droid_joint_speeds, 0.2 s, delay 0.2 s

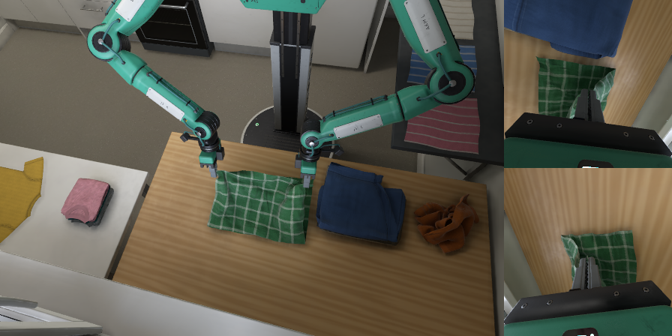R joints 62 36 -106 97 36 -55 -11, 566 -157 948, 37 4 -93, -92 -9 -38, 2. L joints 56 38 -101 101 30 -64 -1, 536 173 944, 38 4 -92, 92 8 39, 3. Torso joints 922. Base. Camera 981 189 1984, -40 -19 -90, -24 97 -9

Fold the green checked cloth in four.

[-0.28, -0.01, -0.01, -0.06, -0.52, 0.08, 0.24, 1.00, -0.27, -0.06, -0.03, -0.09, -0.48, 0.01, 0.29, 0.94, 0.000, 0.000, 0.000, 0.00]
